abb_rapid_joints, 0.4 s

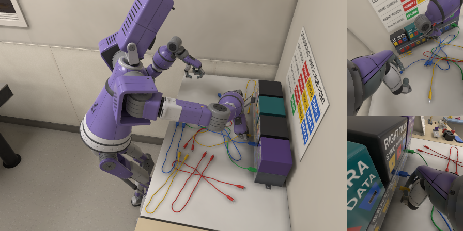R joints 97 24 -99 72 -122 99 5, 571 -222 21, 42 -12 -90, -54 -83 -14, 0, tips 17 37 105, 19 56 108, 7 45 63, -10 43 55. L joints 41 25 0 133 49 -104 10, 421 153 169, -2 -17 -98, -89 45 -6, 14, tips 17 -26 107, 17 -68 108, 6 -43 74, -10 -40 66. Torso joints 466. Base. Camera -40 -968 1041, 20 69 -69, 95 -31 -3
T_ROB_R: MoveAbsJ [96.7,24.1,-99.5,71.7,-122.2,99.4,5.0], vmax, fine, tool0;
T_ROB_R: g_MoveTo 0.0;
T_ROB_R: Set_thumb [17.0,36.8,105.1];
T_ROB_R: Set_index [18.7,56.2,107.8];
T_ROB_R: Set_middle [6.7,45.1,63.1];
T_ROB_R: Set_ring [-9.9,43.1,55.4];
T_ROB_L: MoveAbsJ [40.9,24.5,-0.5,133.5,49.3,-104.4,10.1], vmax, fine, tool0;
T_ROB_L: g_MoveTo 14.3;
T_ROB_L: Set_thumb [17.0,-26.3,106.6];
T_ROB_L: Set_index [17.3,-67.9,107.9];
T_ROB_L: Set_middle [6.2,-43.4,74.3];
T_ROB_L: Set_ring [-9.9,-40.0,65.7];
Set_torso [466.5];
Set_base [0.0,0.0,0.0];

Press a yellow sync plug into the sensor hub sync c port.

T_ROB_R: MoveAbsJ [96.8,23.7,-99.6,69.3,-122.3,98.4,3.3], vmax, fine, tool0;
T_ROB_R: g_MoveTo 0.1;
T_ROB_R: Set_thumb [20.5,58.1,90.6];
T_ROB_R: Set_index [23.6,34.9,91.3];
T_ROB_R: Set_middle [6.7,45.2,63.0];
T_ROB_R: Set_ring [-9.9,42.4,56.0];
T_ROB_L: MoveAbsJ [41.0,24.5,-0.6,133.2,49.1,-104.3,10.0], vmax, fine, tool0;
T_ROB_L: g_MoveTo 14.1;
T_ROB_L: Set_thumb [16.8,-26.3,105.8];
T_ROB_L: Set_middle [6.2,-43.6,73.8];
T_ROB_L: Set_ring [-10.5,-40.1,65.3];
Set_base [-0.1,0.3,0.0];
